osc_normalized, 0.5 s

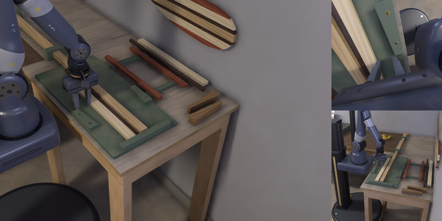R 280 -43 880, -1 0 -100, -100 1 1, 33. Base. Camera -167 -933 1670, 53 55 -64, 76 -65 7

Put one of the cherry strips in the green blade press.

[0.182, 0.090, 0.268, 0.000, 0.000, 0.000, 0.40, 0.000, 0.000, 0.000]
